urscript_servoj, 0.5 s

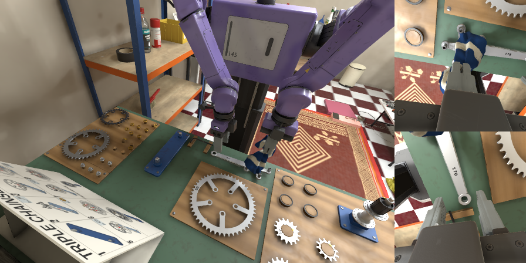R joints 124 -5 41 116 -61 -31 16, 342 2 67, 0 12 -99, 100 -8 -1, 50. L joints 145 14 19 137 -58 -28 79, 334 160 117, 0 0 -100, 2 -100 0, 3. Torso joints 817. Base. Camera 840 99 546, -70 -28 -65, -43 90 8
servoj([2.1573, -0.0828, 0.7083, 2.0201, -1.0602, -0.5482, 0.2822]) # right
rq_move(120) # right
servoj([2.5221, 0.2475, 0.3305, 2.3968, -1.0046, -0.4839, 1.3727]) # left
rq_move(247) # left
set_torso([0.817])
set_base([0.000, 0.000, 0.0000])

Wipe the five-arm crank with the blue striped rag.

servoj([2.0891, -0.0710, 0.7069, 1.9876, -1.1218, -0.5331, 0.1666]) # right
servoj([2.5162, 0.2441, 0.3296, 2.3935, -1.0074, -0.4803, 1.3737]) # left
rq_move(241) # left
set_torso([0.818])
set_base([0.000, 0.000, 0.0003])
